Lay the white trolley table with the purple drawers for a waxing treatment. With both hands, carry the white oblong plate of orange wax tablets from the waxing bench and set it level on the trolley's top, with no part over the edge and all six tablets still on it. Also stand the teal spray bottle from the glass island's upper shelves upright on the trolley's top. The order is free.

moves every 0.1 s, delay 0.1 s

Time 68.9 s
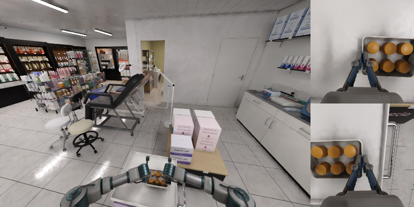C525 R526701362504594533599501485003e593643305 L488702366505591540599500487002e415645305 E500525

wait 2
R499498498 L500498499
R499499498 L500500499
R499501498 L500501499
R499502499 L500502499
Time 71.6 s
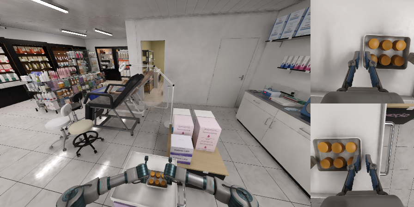C525 R527696359504594534599501487021e595641305 L486697363506591540599499488020e412643304 E500525

R515467487504492500507 L479466481502501500506
R519467485504490499500 L474466479502502500500
R523467484504489499505 L470467478502502500505
R526470482505489499500 L466470477503503500500
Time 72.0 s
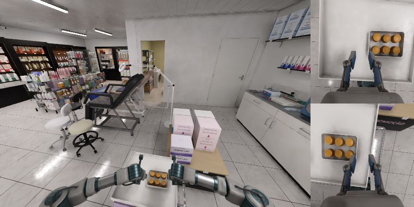C525 R533682354500592539600501498035e605635301 L477683355507590544599499486035e400637299 E500525

R528475481505489500500 L464473476503504500500e463486473
R527480481504489500500 L466479477502504499500
R525484482503490500500 L470483481502504499500
R518489487502493501500 L479489486501503500500
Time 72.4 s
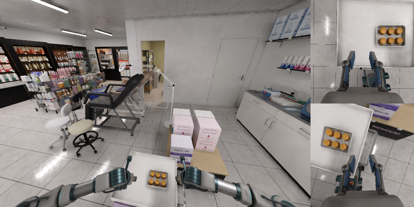C525 R544671346493589546599500515040e620630290 L463672345510587548598499481040e384631288 E500525

R512493492501496500500 L486493491501502501500
R506497496
L498498499
hold
